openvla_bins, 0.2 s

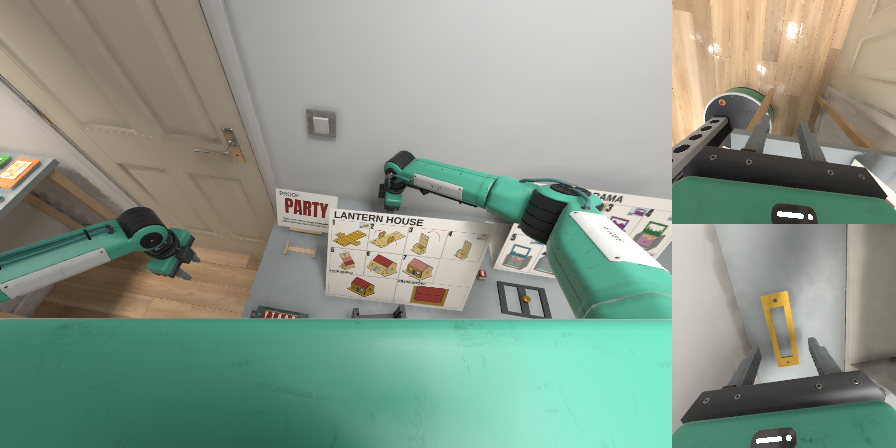R 182 -51 908, 0 53 85, -14 84 -53, 70. L -401 121 712, 0 53 85, 18 -83 52, 42. Base. Head 0 58. Camera 812, 0 -53 -85

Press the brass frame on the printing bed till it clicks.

129 131 134 128 128 128 162 128 128 128 128 128 128 97 128 128 128 128 128
